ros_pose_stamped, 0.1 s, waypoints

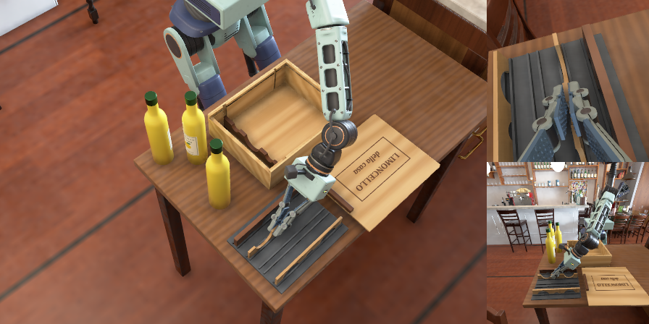R 623 -402 41, 1 -65 -76, -100 -1 0, 5. Base. Camera 997 -876 1287, -39 37 -85, 68 73 1
pose: {position: {x: 0.6232, y: -0.4019, z: 0.0414}, orientation: {x: 0.666, y: -0.659, z: 0.249, w: 0.245}}
gripper: {position: 0.0052}
base: {forward: 0.0000, left: 0.0000, turn_left: 0.000}

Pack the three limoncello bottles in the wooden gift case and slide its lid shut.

pose: {position: {x: 0.6229, y: -0.4017, z: 0.0520}, orientation: {x: 0.670, y: -0.656, z: 0.249, w: 0.243}}
gripper: {position: 0.0001}
base: {forward: 0.0000, left: -0.0001, turn_left: 0.000}
